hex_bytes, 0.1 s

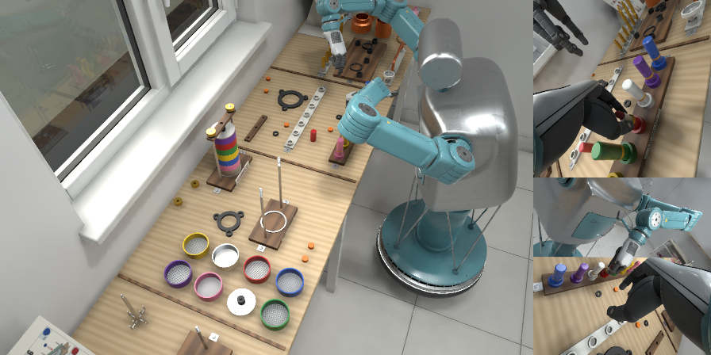R 211 994 1366, 0 100 0, 18 -1 -98, 25, tips 15 19 124, 15 74 125, 7 44 74. L 267 1110 1222, 0 100 0, 51 0 -86, 5, tips 17 -34 123, 16 -62 125, 7 -45 63. Base. Camera 1177, -4 76 64, 100 5 0

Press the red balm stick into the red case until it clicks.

800800800800800800BDC8008008008008008008008008007FD7FA786800800800D7380085E8008007AC80080080081A800800800
